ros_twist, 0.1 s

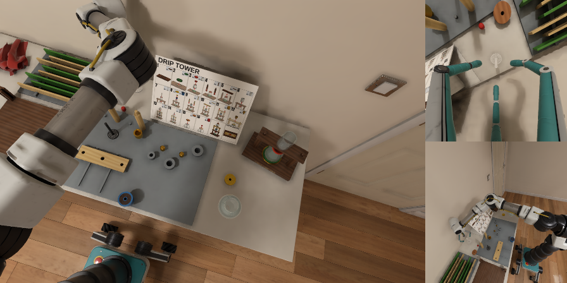R 153 -857 149, 0 0 -100, 53 -85 0, 77, tips 0 -45 199, 39 22 199, -39 22 199. Base. Camera -290 -290 1001, 1 -38 -92, -95 -28 10

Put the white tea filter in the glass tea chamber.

twist: {linear: {x: 0.003, y: 0.000, z: -0.001}, angular: {x: 0.07, y: 0.00, z: 0.01}}
gripper: {position: 0.078}
thumb: {thumb_x: 0.000, thumb_y: 0.000, thumb_z: 0.000}
index: {index_x: 0.000, index_y: 0.000, index_z: 0.000}
middle: {middle_x: 0.000, middle_y: 0.000, middle_z: 0.000}
cmd_vel: {linear: {x: 0.000, y: 0.000}, angular: {z: 0.00}}
